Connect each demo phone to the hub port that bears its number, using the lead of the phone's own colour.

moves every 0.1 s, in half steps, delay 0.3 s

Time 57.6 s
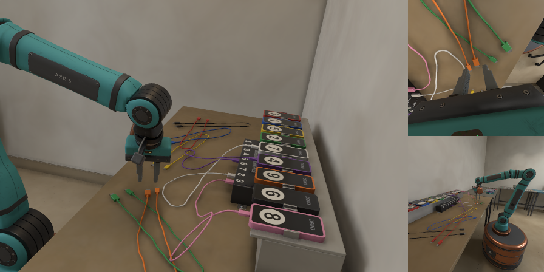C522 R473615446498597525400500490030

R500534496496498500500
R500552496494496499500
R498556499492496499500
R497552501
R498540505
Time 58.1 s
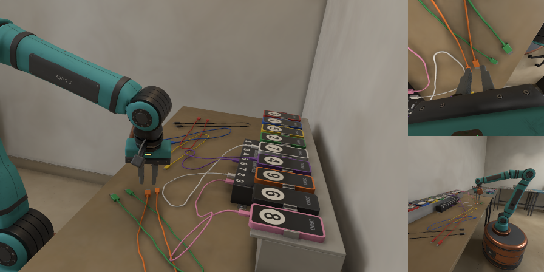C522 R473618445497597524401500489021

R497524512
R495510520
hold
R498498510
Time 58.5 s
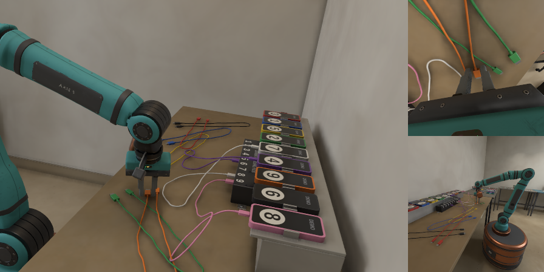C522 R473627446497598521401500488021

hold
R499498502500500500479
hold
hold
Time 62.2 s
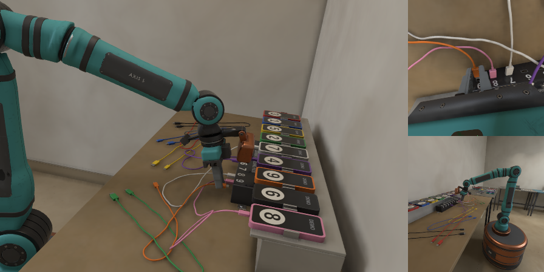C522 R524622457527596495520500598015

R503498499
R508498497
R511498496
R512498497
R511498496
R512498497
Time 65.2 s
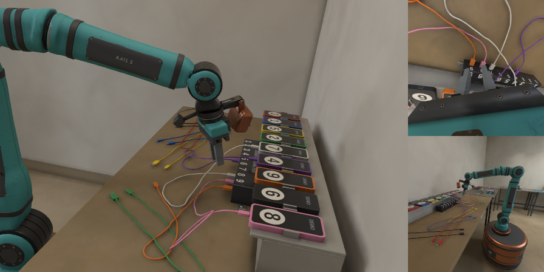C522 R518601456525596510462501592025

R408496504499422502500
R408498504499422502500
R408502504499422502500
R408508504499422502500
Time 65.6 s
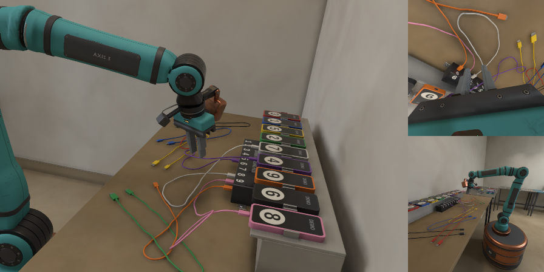C522 R503598457518596520424501565025

R412516504499422502500
R420528503499424502500
R442544502499428502500
R464558501499434502500
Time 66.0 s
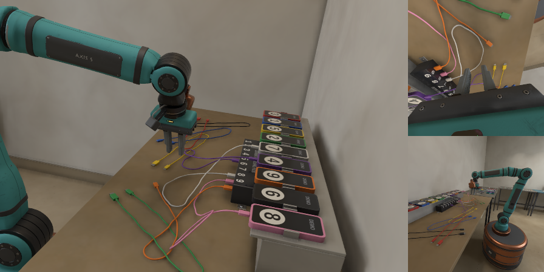C522 R488599458507597525403501523025

R487560501499442502500
R494554499499452502500
R496544498500464500500
R496534500500476500500
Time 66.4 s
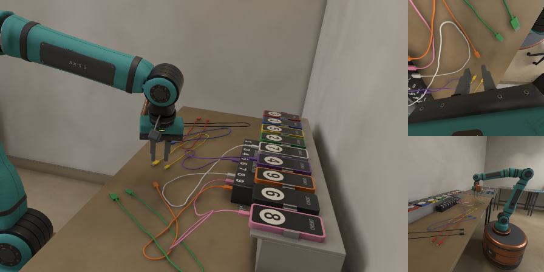C522 R479607458495597525402500481025

R498522499
hold
hold
R498498499500500500500
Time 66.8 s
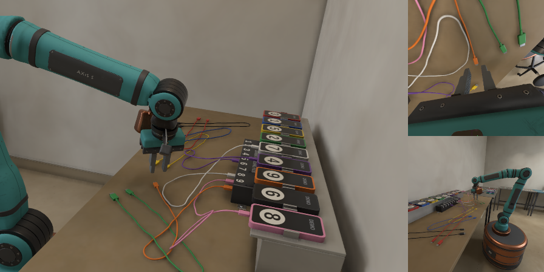C522 R478615458490597524408500461025

hold
R497500501
R496514505
R494532508
R491550511500502500500
R490558513
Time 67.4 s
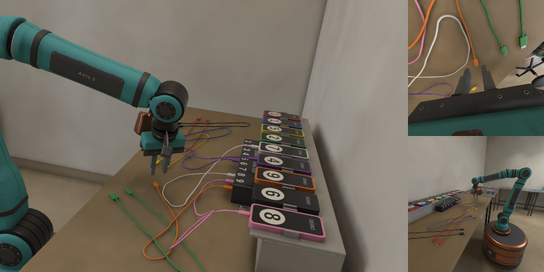C522 R478616458489597524409500460025

R492552514
R493540510
R495522506
hold
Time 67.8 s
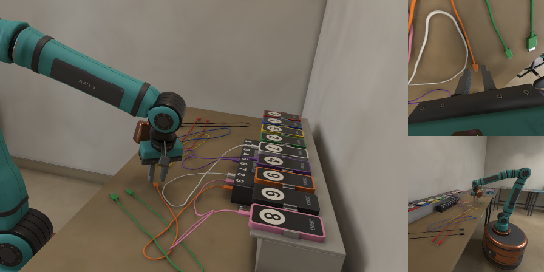C522 R477624460489597524408500460025

hold
R498498499500500500475
hold
hold
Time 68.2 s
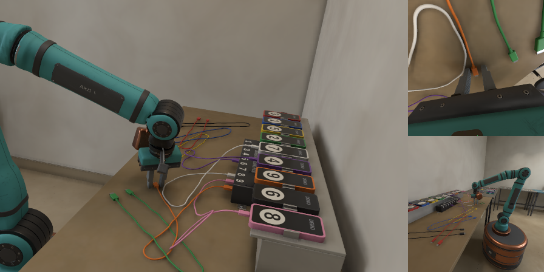C522 R477629461490597524408500460025

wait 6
R500498500
hold
hold
R498498499
hold
R498496499
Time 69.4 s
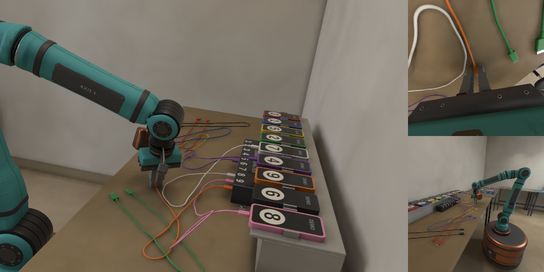C522 R477629461489597524408500460011

R498480499500502500500
R498462499501506498500
R498440499501522498500
R500428500500540500500
R507418499500558500500
R518414495500570500500
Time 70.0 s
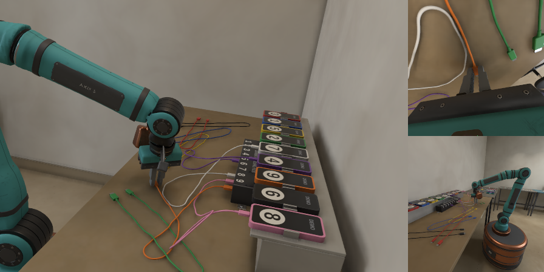C522 R477626461490597524408500461011

R533416491501576498500
R546426486501576498500
R564440481500576500500
R576456477500578500500
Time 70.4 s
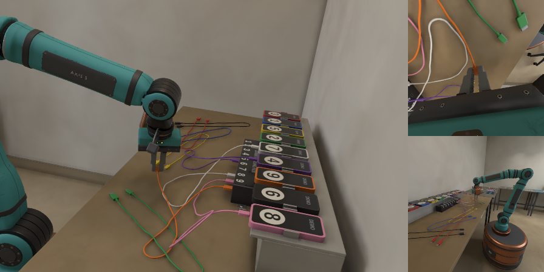C522 R478613461498597526400500491011

R584472474500578500500
R586484475501578498500
R587490473499578497500
R587494473499578497500
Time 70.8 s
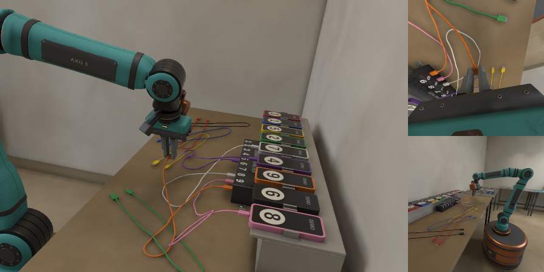C522 R488602458509597524407499537011

R589496474499578497500
R589498474499578497500
R590498475499578497500
R589500474499576497500
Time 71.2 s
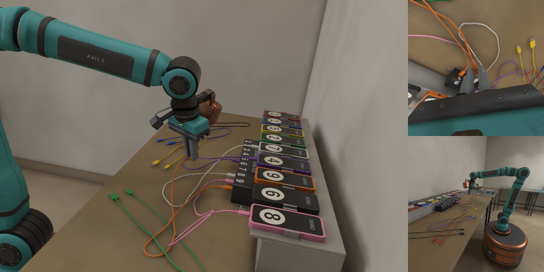C522 R504600453519597517434499575011

R583502476498572499500
R577506480498568499500
R567508482498558499500
R557510486501548498500
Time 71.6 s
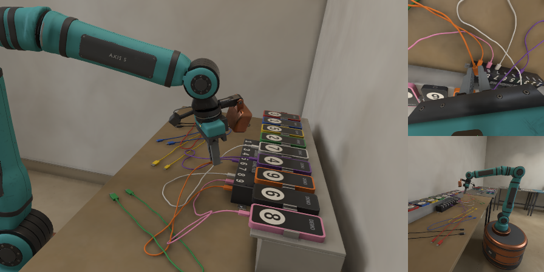C522 R519600449525597507475500597011

R545512488501532498500
R535510492501520498500
R520506494
hold
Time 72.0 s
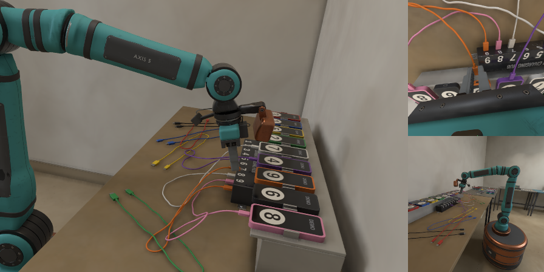C522 R532601446526597497512500599011

hold
hold
R502498501
R506498501
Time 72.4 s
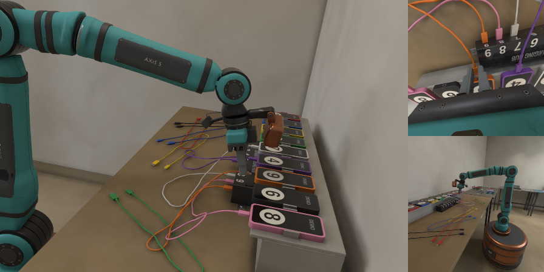C522 R537603444526596495520500598011

R510498498
R510498498
R511496496
R510496498
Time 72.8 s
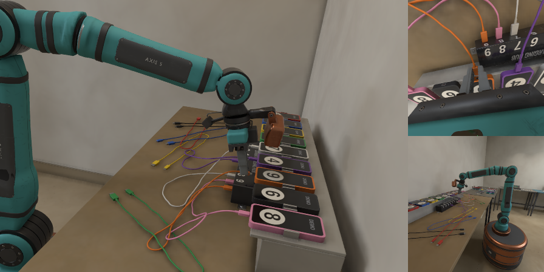C522 R538603445526596495520500598011

R510496498
R510498498
R512498497
R515498496
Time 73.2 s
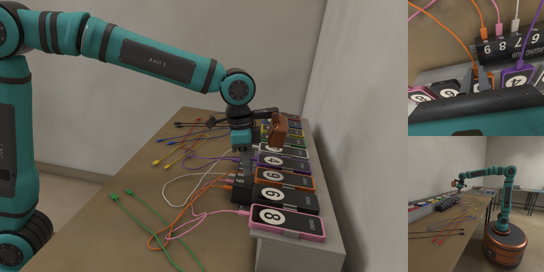C522 R540603444526597495520500598011

R515498496
R512498497
hold
hold
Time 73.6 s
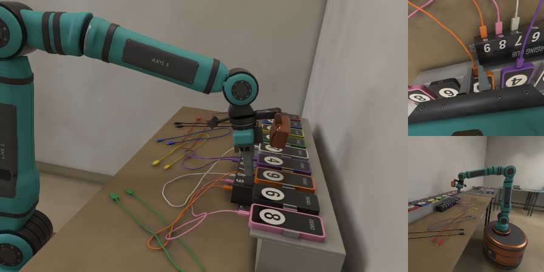C522 R541603444525597495520500598011

R503498499
R500498500498500495510
R498498499
hold
hold
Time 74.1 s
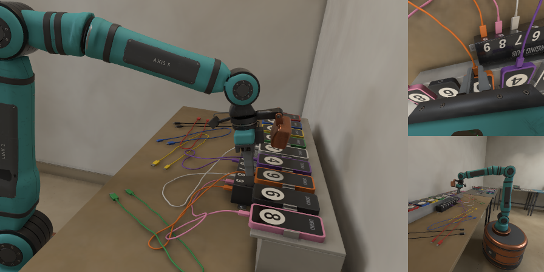C522 R541603444525597495520500598013

R496494500
R492482503500498500500
R485466509500492500500
R474458523500478500500
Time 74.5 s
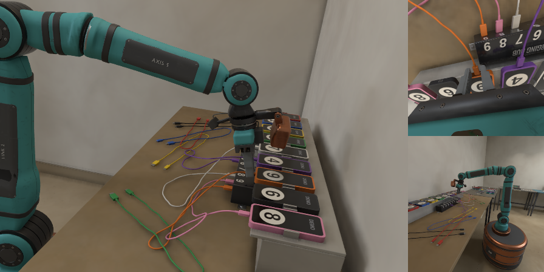C522 R541603444526596494521500598021

R464460541500462500505
R457472557500444500500
R452482568500432500500
R450490572500426500500
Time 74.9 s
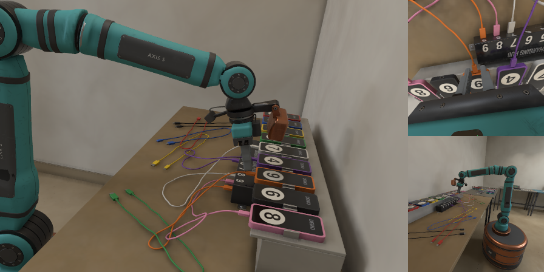C522 R538598446526596496513500599021

R449496574500426500500
R450498576502424501500
R450500576502424501500
R450502576502424501500
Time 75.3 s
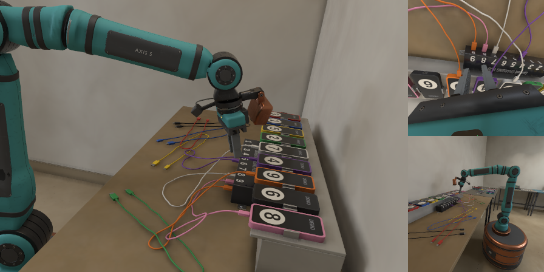C522 R530595457526596506473501596026

R450502576502424501500
R450500576502424501500
R450500576502424501500
R450502576501424503500
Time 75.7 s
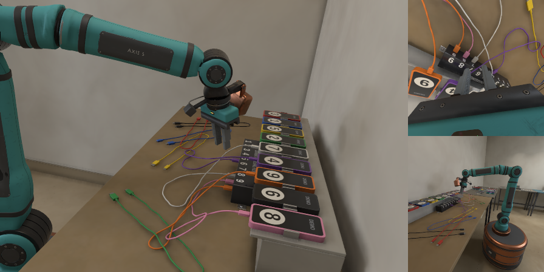C522 R522596470520596517434501575026

R450502576499424502500
R450502576499424502500
R450502576502424501500
R448502575502424501500
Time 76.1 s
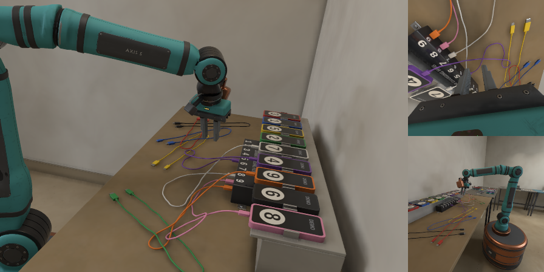C522 R513596484511596524407501538026

R450502576502424501500
R450502576499424502500
R450502576499424502500
R450500576499424502500
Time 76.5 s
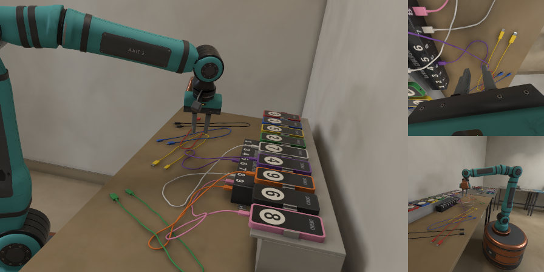C522 R505596497499597526400501493026

R448500575502424501500
R448500575502424501500
R451502574501424503500
R451502574499424502500
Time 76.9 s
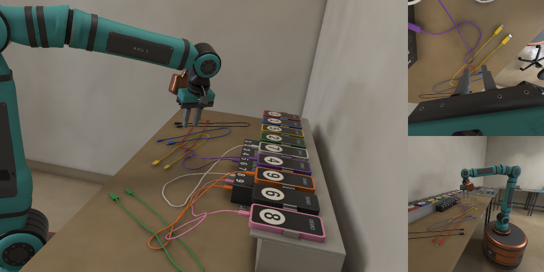C522 R496597510487597522414500449026

R451502574499424502500
R450500576502426501500
R450502576502426501500
R449504574502426501500
